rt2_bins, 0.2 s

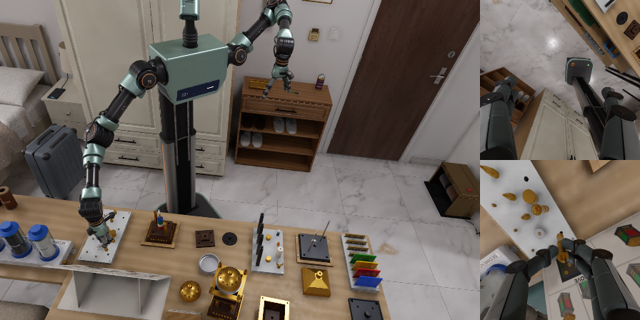R 355 -617 119, 0 0 -100, 94 35 0, 4, tips 0 -11 145, 12 10 146, -12 10 147. L 314 325 581, 0 0 -100, 0 -100 0, 126, tips 0 75 145, 12 -74 147, -12 -74 147. Base. Camera 1280 -697 1377, -56 49 -67, 59 80 9

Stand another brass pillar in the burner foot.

0 128 132 129 128 128 128 255 128 128 128 128 128 128 128 128 128 128 128 128 128 128 128 0 128 128 128 128 128 128 128 128 128 128 128 128
